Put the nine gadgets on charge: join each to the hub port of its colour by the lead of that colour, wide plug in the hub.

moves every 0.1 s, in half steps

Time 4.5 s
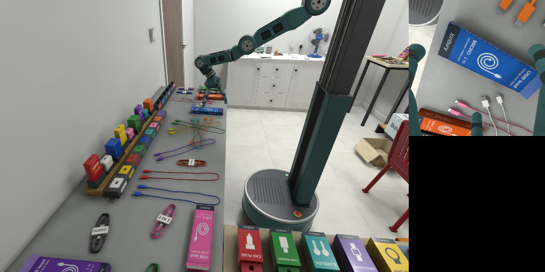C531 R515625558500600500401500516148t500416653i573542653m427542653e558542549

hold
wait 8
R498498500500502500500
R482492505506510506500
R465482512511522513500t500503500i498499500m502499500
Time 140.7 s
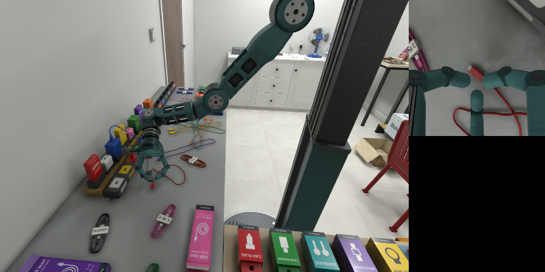C531 R453637397504588453493547588019t500481636i515509636m485509636e511570435

R502524500
R500518500
R500514500
R500510500
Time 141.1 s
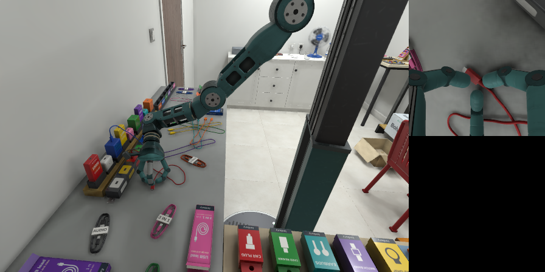C531 R453641396504588453493547588019t500481636i515509636m485509636e508568435

R500508500
R500506500
R500506500t500503500i498499500m502499500
R500508500t500505500i496498500m504498500
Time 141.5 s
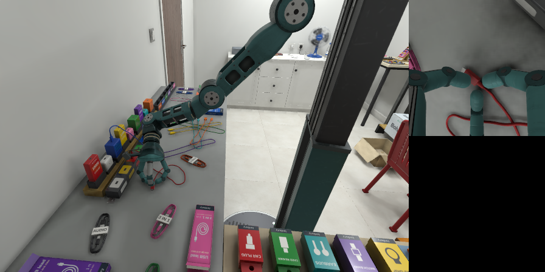C531 R453642397503588453493547588017t500483636i514508636m486508636e507567435

hold
Rt500504500i496498500m504498500
Rt500504500i496498500m504498500
Rt500504500i496498500
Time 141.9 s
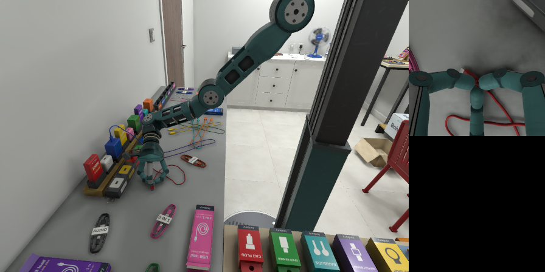C531 R453642397503588453493547588007t500488636i510506636m490506636e507567435

R504506498t500504500i496498500m504498500
Rt500504500i501500500m499500500
Rt500504500
R504506498500498498500t500504500
Rt500504501
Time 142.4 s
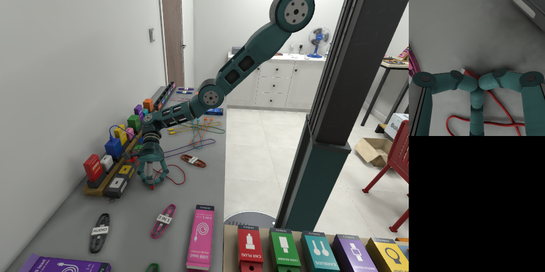C531 R453642396503588453493547588005t500492636i510506637m490506636e506566435

Rt500499500i498499499m502499499
Rt500502498i494497496m506497496
Rt500504496i491495494m509495494
Rt500505497i490495493m509495494
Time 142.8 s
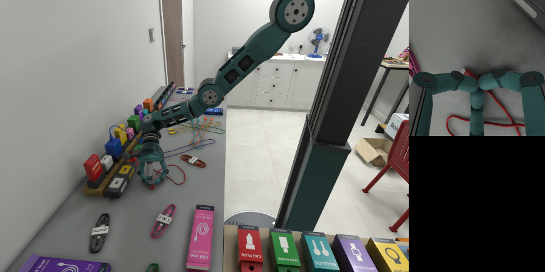C531 R453642396504588453493547588003t500494634i510506636m490506636e506566435

hold
hold
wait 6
R504500500
R504494500
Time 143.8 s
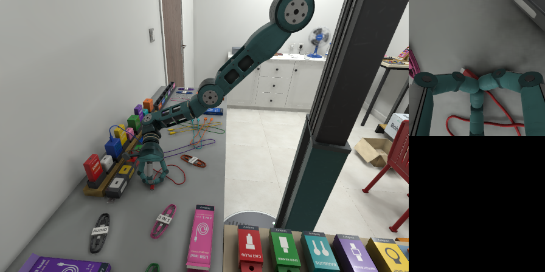C531 R453642396504588453493547588002t500494633i509505636m491505636e506566435

R502486500
R500480500
R502474500
R502472500
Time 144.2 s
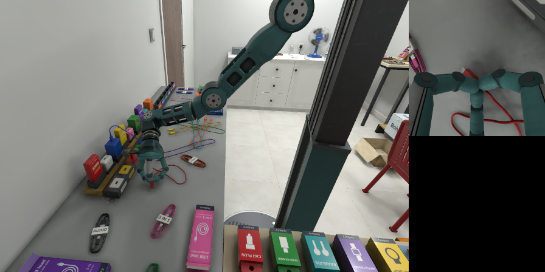C531 R453638396504588453493547588001t500494634i509505636m491505636e510569435

R500480500
hold
hold
hold
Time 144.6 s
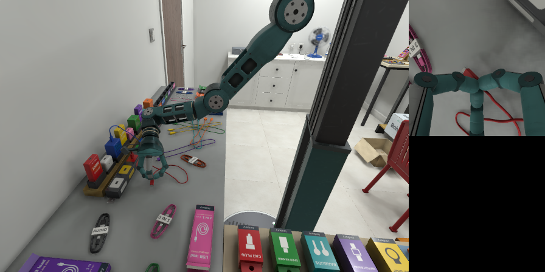C531 R453636396504588453493547588001t500494634i509505636m491505636e511570434

R498474500500498502500t500506496i488493490m512493490
R492444500500496506500t500508495i486492488m514492488
R478416497503486518500i485492488
R463404492510476531500
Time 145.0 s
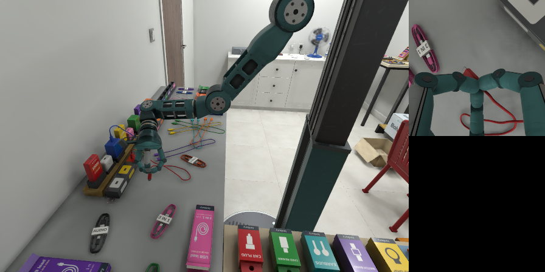C531 R451626396501589454487546588001t500495634i509505636m491505636e513571434

R447404489517468543500i485491487m515491487
R439414489521464549500
R431428490525460553500
R427438490529458556500
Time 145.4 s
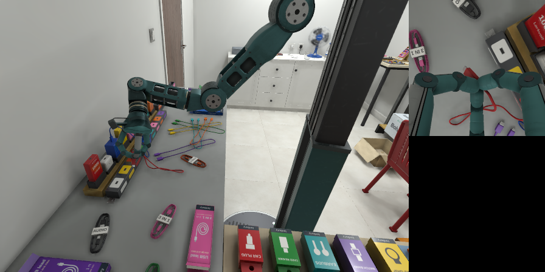C531 R439608395481592465453523585001t500495634i509505636m491505636e507567430

R425448488533458556500
R427454490537458554500
R431462490543458550500
R436470494549458547500
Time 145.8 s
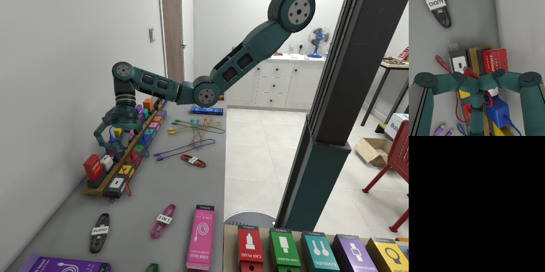C531 R423598393455587478429479567001t500495634i509505636m491505636e500560424

R442478495553460543500
R450484497556464541500
R456490499560468539500
R462500500560474537500
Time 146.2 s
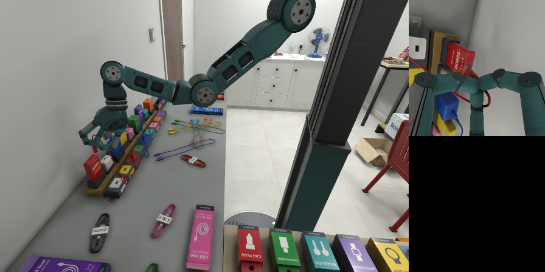C531 R411595393434575496428438530001t500495634i509505636m491505636e499557416

R470514502546482527500
R478528503527490516500
R488524505512496507500
hold
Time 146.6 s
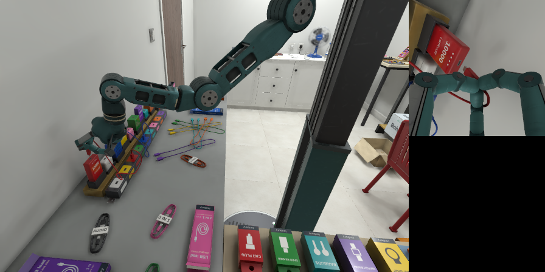C531 R406598393424565505435424508001t500495634i509505636m491505636e500558411

hold
hold
hold
hold
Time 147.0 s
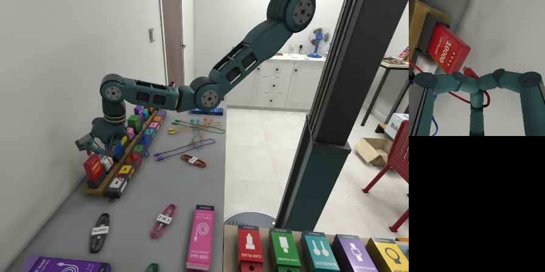C531 R406598394424565506435424508001t500495634i509505636m491505636e501558411

hold
R498498500
hold
hold
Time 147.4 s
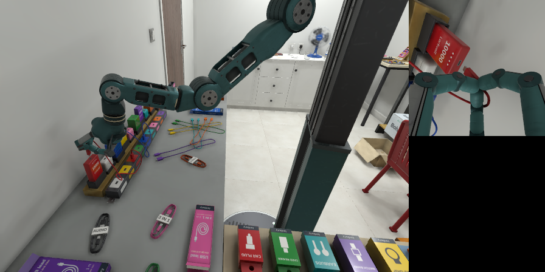C531 R406598394424565506435424508001t500495634i509505636m491505636e500557411

hold
R502508496502504500500
R502514496506506498500
R500516496
R496510500502502498500
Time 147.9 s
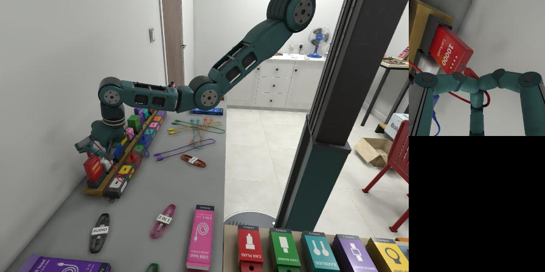C531 R406600393425566509435425507001t500495634i509505636m491505636e500556410

R496508504
R496504504
R498506504
R498506502
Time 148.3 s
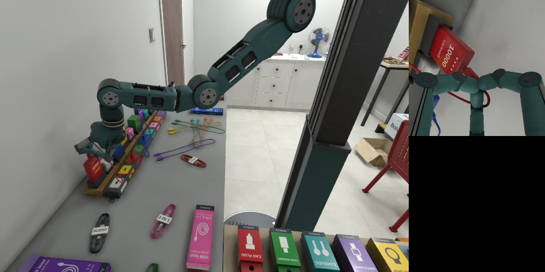C531 R405601393425566510435425508001t500495634i509505636m491505636e499556410

R498508502
R498510500
R500514500
R500516500
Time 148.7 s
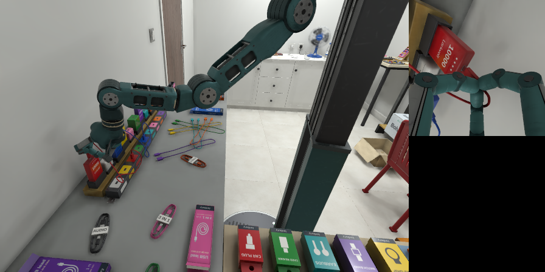C531 R405601394425565510435424508001t500495634i509505636m491505636e499555410

hold
hold
hold
hold
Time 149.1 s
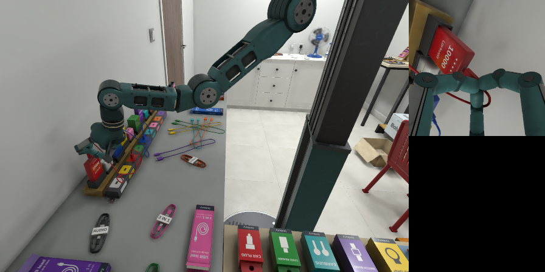C531 R405602394425565510435424508001t500495633i509505636m491505636e499555410

R502516500t500514489i478487478m522487478
R502520500t500519483i472484468m527484468
R502524500i472484467m528484467
R502526500
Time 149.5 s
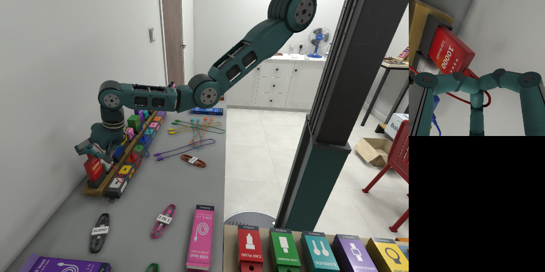C531 R405602394424565510436424508001t500495633i509505636m491505636e499555410

R502530498
R502532500
R502536500
R500532500
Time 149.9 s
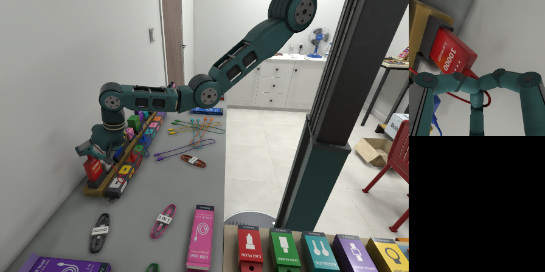C531 R405603394424564510436424508001t500495633i509505636m491505636e499556410

hold
hold
hold
hold
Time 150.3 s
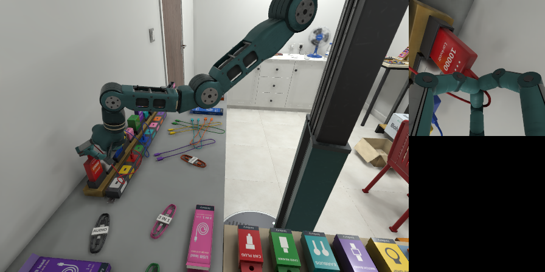C531 R405603394424564510436423508001t500495633i509505636m491505636e499556410

R500522500
R502512500i472484468m528484468
R500506500t500513489i478487477m522487477
R500502500t500500498i492495492m508495492
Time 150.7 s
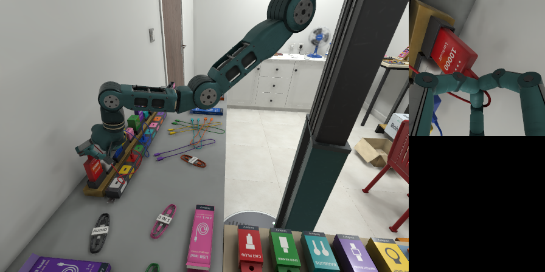C531 R405603393425566510435425508001t500495633i509505636m491505636e499556410

R500502500t500490503i503502500m497502500
Rt500488503i505503500m495503500
R502498500i506504501m494503501
R504496500t500496501
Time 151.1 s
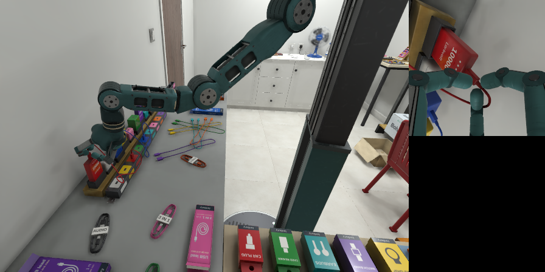C531 R405603394426566510434425508015t500484636i514508636m487508636e499556410

R510492499i501501501m498501501
R516488499t500499500i501501500m499501500
R524478497
R530474496t500498501m499501500
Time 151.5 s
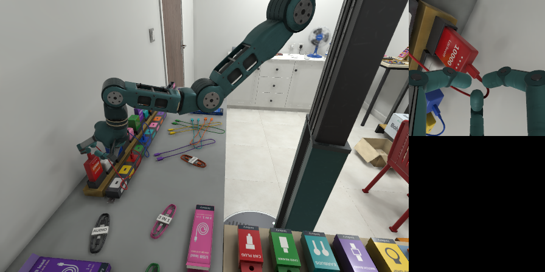C531 R409600393426566509434425508018t500483636i515509636m485509636e502559410

R538466496t500499500
R540466496t500499500
R526476497
R510492499
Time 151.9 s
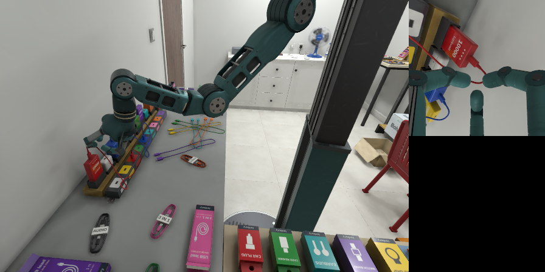C531 R416594392425566509435425508019t500482636i515509636m485509637e506563410

hold
hold
hold
hold
R502496498
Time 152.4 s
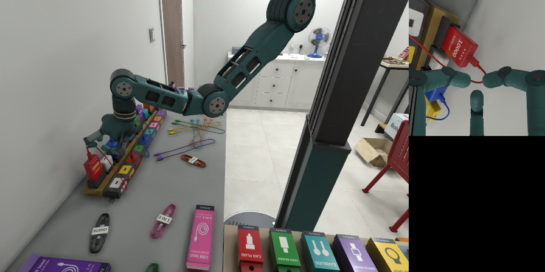C531 R415594392426566510434425508019t500482636i515509636m485509637e506563410

R500482498e500482500
R500464500e500464500
R498452500e500452500
R502450500e500454500
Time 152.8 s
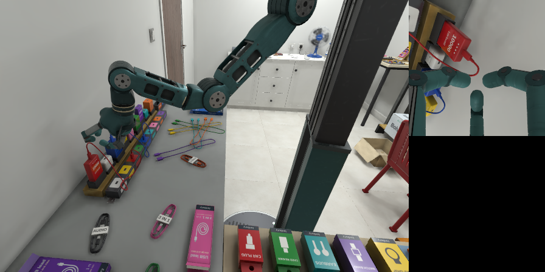C531 R415588392425566510434425508019t500482636i515509636m485509637e506557410

R500452502e500456500
R500462502e502458502
R498480502e502474502
R500496500
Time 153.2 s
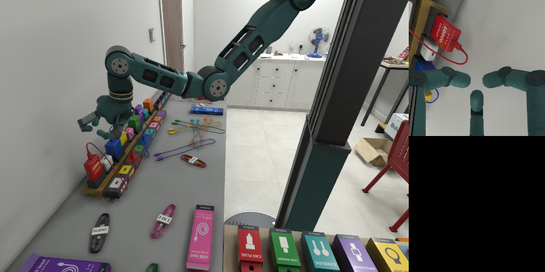C531 R415580392425566510435425508019t500482636i515509636m485509637e506549410

hold
hold
hold
R509508522494510500500
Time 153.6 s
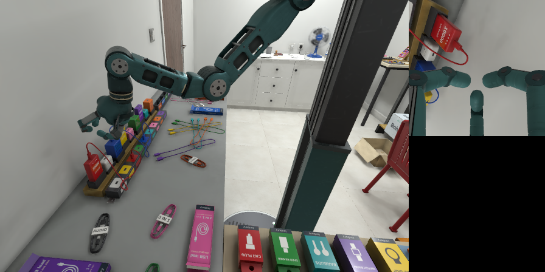C531 R416580392426566510434425508019t500482636i515509636m485509637e506549410

R521518547488520499500
R536528576482532497500
R545530594478540497500
R552534601476544497500
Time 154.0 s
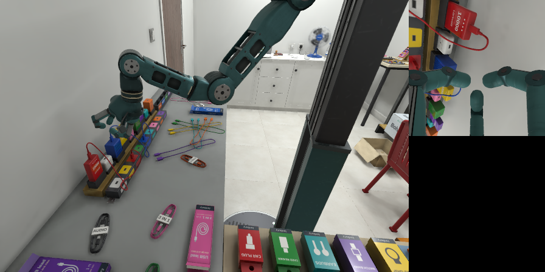C531 R422585406429569517437428529019t500482636i515509636m485509637e512556417

R554534601476546495500
R556532599476546495500
R558530595476546495500
R560530595478546497500
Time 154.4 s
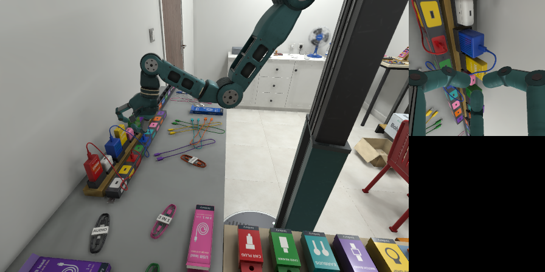C531 R434592427438574526450438560019t500482636i515509636m484509637e522563427

R562528597480546495500
R564526596480548495500
R566522594480548495500
R567522592480548493500
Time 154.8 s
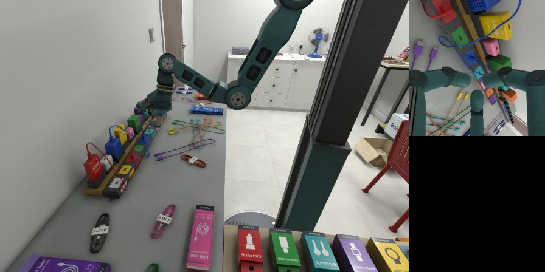C531 R447598447450581533472450582019t500482636i515509636m484509637e531568435

R569522590480548493500
R571522590480548493500
R573520588480550495500
R575520588482550495500
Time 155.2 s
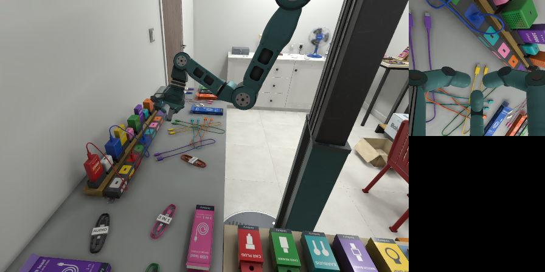C531 R462602465466588534501464593019t500482636i515509636m484509637e539570440

R577520586482550493500
R579520584482550493500
R581520581480550493500
R583522579482550495500
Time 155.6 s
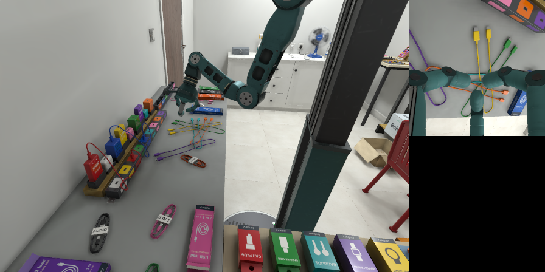C531 R479607482481593530533477591019t500482636i515509636m484509637e545571443

R585522579482550495500
R587522577482550495500
R588524575480550495500
R588530571480550497500
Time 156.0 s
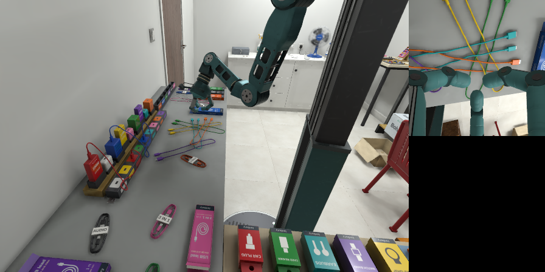C531 R497611498494598521563488577019t500482636i515509636m484509637e550571448

R590536569480550497500
R590544563482550497500
R589552557482548499500
R585564549484546501500
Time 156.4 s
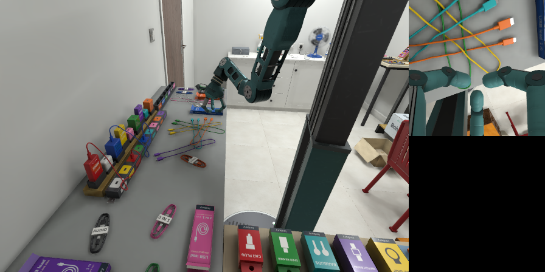C531 R516620511500600507586497551019t500482636i515509636m484509637e554570454

R577574542486540501500
R552572525492526498500
R527562512496514498500
R508536504
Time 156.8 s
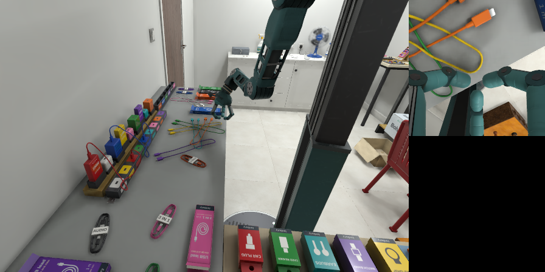C531 R528635516500600499595500532019t500482636i515509636m484509637e557569458

R500512500
hold
hold
hold
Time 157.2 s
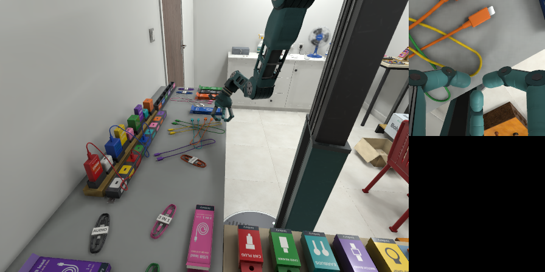C531 R528636516500600499595500532019t500482636i515509636m484509637e557569458

hold
R498500502
hold
hold
hold
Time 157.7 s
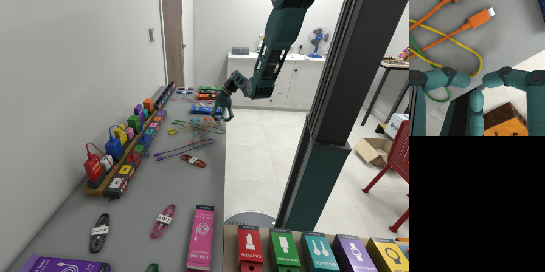C531 R527636517500600500595500532019t500482636i515509636m484509637e557568459

R502508502
R502516504
R504520504
R504520504
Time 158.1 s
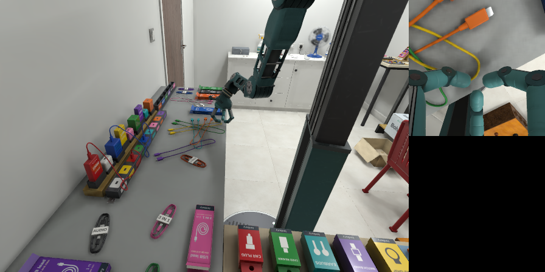C531 R528639517500600499595500532019t500482636i515509636m484509637e557568460

R502522502502500502500
R500522500
R500518498
R500510500t500503500i498499500m503499500
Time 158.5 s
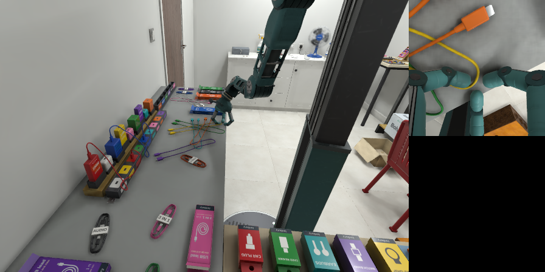C531 R528643518499600500595500532019t500482636i515509636m485509636e557568460

Rt500505500i496498500m504497500
hold
Rt500504500i496498500m504498500
Rt500504500i496498500m504498500
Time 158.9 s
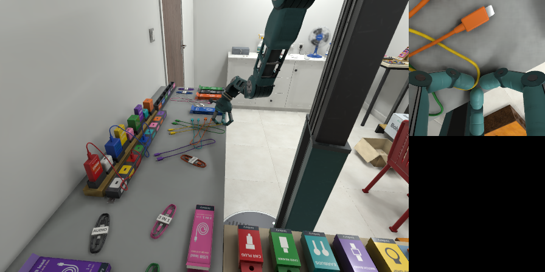C531 R528643518499600500595501532009t500487636i511506636m489506636e557568461

Rt500504500i496498500m504498500
Rt500504501i496498501m504498501
Rt500504500i496498500m504498500
Rt500505500i496497500m504498500
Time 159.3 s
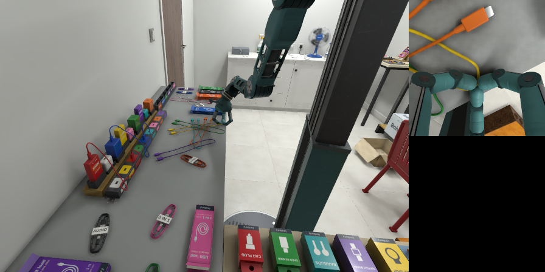C531 R528643518499600501595501532003t500491638i509505638m492505637e557568461

Rt500501499i495497499m503498499
Rt500502498i497498498m503498498
Rt500505496i493496495m507496495
R500506498t500509494i490494491m511494491
Rt500509494i488493491m512493491
Rt500509494
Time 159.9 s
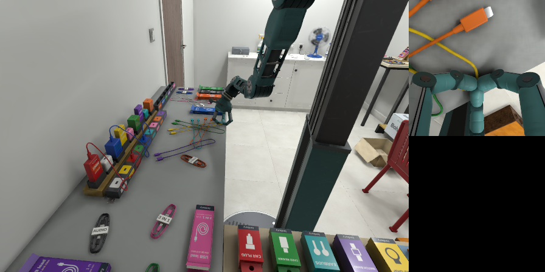C531 R528643518499600501595500532001t500492636i508504636m492504636e557568461

hold
hold
hold
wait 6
R510500501
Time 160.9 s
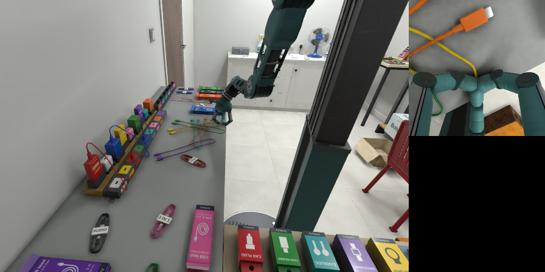C531 R528643518499600501595501532000t500492636i507504636m493504636e557568461

R522496505
R537494510
R545492513
R559490519
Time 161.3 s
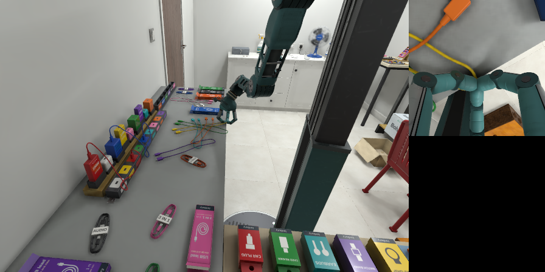C531 R536642520499600500595501532000t500492636i507504637m493504636e559568461

R571488522
R579486523
R579486521
R577488524498502498500
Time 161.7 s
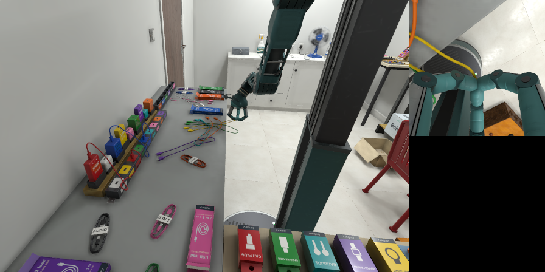C531 R552639525499600500595501532000t500492636i507504637m493504636e564566465

R575490522498504498500
R573486522500508498500
R569478520500514498500
R563464520500522498500
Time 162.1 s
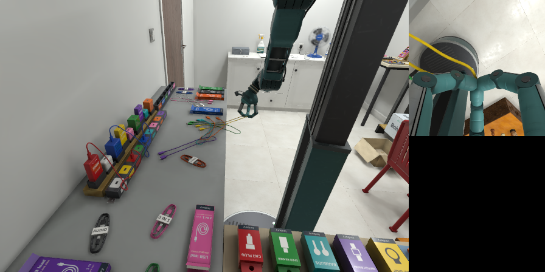C531 R567636529500600500597500524000t500492637i507504637m493504636e570563470

R557452517500530500500
R549444515500536500500
R539440512500540500500
R518436507500540498500
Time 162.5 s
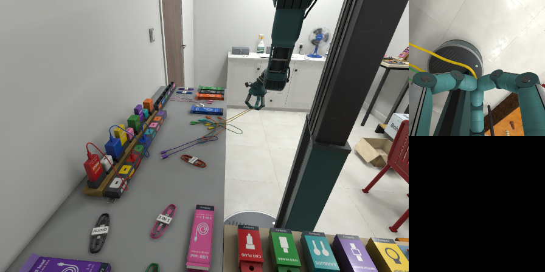C531 R576624532500600500600500499000t500492637i507504637m493504636e574563469

R500434500500538498500
R480432495500534500500
R467430492500530504500
R459430488502526508500
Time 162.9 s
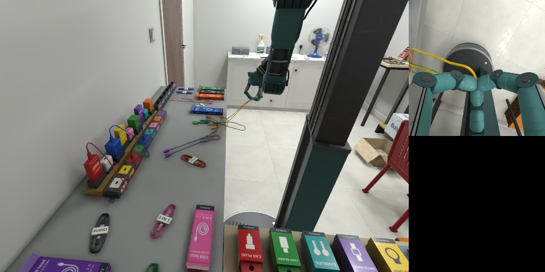C531 R572610531499600501597502475000t500492637i507504637m494504636e572566465

R457430488503524512500
R459430488505524518500
R459430490507524520500
R459430490507524518500
